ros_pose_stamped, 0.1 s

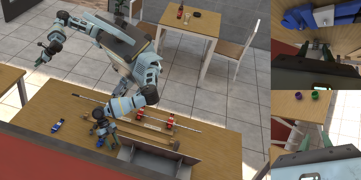R 570 -386 95, 58 -41 -71, -58 -82 0, 39. L 573 480 26, 0 70 -71, -100 1 1, 46. Base. Camera 1255 1157 1274, -58 -49 -65, -71 69 12
right_pose: {position: {x: 0.5699, y: -0.3857, z: 0.0953}, orientation: {x: 0.880, y: -0.281, z: 0.364, w: 0.115}}
right_gripper: {position: 0.0393}
left_pose: {position: {x: 0.5726, y: 0.4796, z: 0.0261}, orientation: {x: -0.649, y: 0.660, z: 0.269, w: 0.268}}
left_gripper: {position: 0.0463}
base: {forward: 0.0000, left: 0.0000, turn_left: 0.000}

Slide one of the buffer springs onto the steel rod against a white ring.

right_pose: {position: {x: 0.5702, y: -0.3854, z: 0.0955}, orientation: {x: 0.880, y: -0.281, z: 0.365, w: 0.114}}
left_pose: {position: {x: 0.5727, y: 0.4798, z: 0.0270}, orientation: {x: -0.649, y: 0.660, z: 0.269, w: 0.267}}
left_gripper: {position: 0.0063}
base: {forward: 0.0000, left: 0.0001, turn_left: 0.000}
